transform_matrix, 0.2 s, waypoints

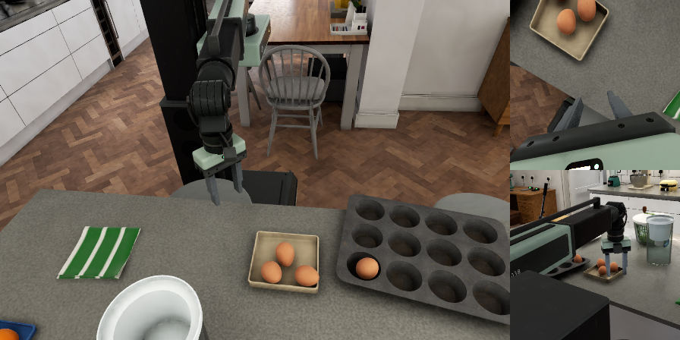R 153 -734 1013, 0 -1 -100, -69 -72 1, 55. Camera 347 -1276 1571, -16 74 -65, 99 16 -7
matrix: 0.722 -0.692 0.003 0.153 -0.692 -0.722 -0.012 -0.734 0.011 0.006 -1.000 1.013; gripper: 0.055

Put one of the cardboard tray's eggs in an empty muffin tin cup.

matrix: 0.611 -0.791 0.010 0.193 -0.791 -0.611 -0.016 -0.761 0.018 0.002 -1.000 1.013
